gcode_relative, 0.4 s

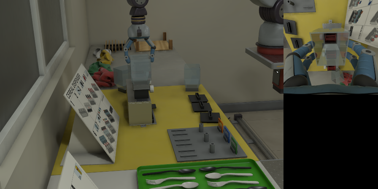R 890 188 282, 0 1 -100, 100 0 0, 81, tips 18 -49 147, 18 48 147, -18 48 147, -18 -49 147. Base. Camera 976 1718 649, -5 -94 -33, -100 7 -4

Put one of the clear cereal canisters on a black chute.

G91 G1 X-0.1 Y0.1 Z-0.4 A0.0 B0.0 C0.0 S83.6
M100 (thumb) 0.0 -9.7 0.1
M100 (index) 0.0 14.8 0.3
M100 (middle) 0.0 14.4 0.2
M100 (ring) 0.0 -16.1 0.7
